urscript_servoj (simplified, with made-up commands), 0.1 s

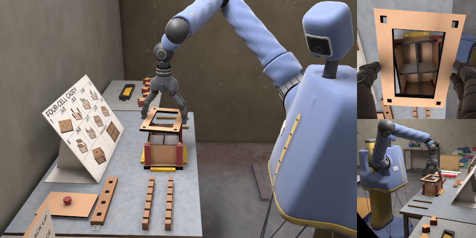R joints 138 31 -118 122 -68 33 -3, 613 -119 163, 0 0 -100, -100 0 0, 147, tips 0 -86 177, 15 84 179, -15 84 179. Torso joints 457. Base. Camera 392 976 671, 13 -90 -42, -99 -15 1
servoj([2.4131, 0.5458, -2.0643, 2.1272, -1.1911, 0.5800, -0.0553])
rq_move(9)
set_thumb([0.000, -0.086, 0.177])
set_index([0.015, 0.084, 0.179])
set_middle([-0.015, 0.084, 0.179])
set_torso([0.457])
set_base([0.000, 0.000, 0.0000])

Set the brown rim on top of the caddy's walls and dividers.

servoj([2.3912, 0.5104, -2.0399, 2.1376, -1.1540, 0.5661, -0.1119])
rq_move(34)
set_thumb([0.000, -0.054, 0.182])
set_index([0.015, 0.059, 0.183])
set_middle([-0.015, 0.060, 0.184])
set_torso([0.458])
